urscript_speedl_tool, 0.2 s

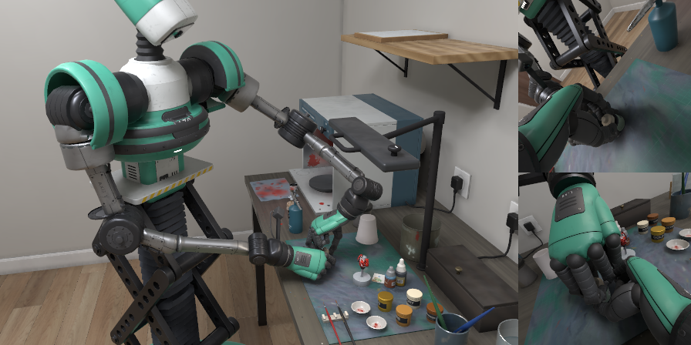R 150 688 1063, 43 59 68, 86 -4 -50, 15, tips 16 26 124, 15 67 125, 6 45 63, -10 43 56, -22 42 51. L 152 660 1066, 0 100 -3, 98 0 -18, 13, tips 21 -31 124, 26 -60 126, 6 -59 122, -10 -43 56, -22 -42 51. Camera 708, -2 37 93, 100 4 0

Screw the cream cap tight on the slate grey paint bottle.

speedl(in_tool([0.000, 0.000, 0.000, 0.00, 0.00, 0.00]), a=5) # right
rq_move(253) # right
set_thumb([0.000, 0.000, 0.000]) # right
set_index([0.000, 0.000, 0.000]) # right
set_middle([0.000, 0.000, 0.000]) # right
set_ring([0.000, 0.000, 0.000]) # right
set_little([0.000, 0.000, 0.000]) # right
speedl(in_tool([0.000, 0.000, 0.000, 0.00, 0.00, 0.00]), a=5) # left
rq_move(254) # left
set_thumb([0.000, 0.000, 0.000]) # left
set_index([0.000, 0.000, 0.000]) # left
set_middle([0.000, 0.000, 0.000]) # left
set_ring([0.000, 0.000, 0.000]) # left
set_little([0.000, 0.000, 0.000]) # left
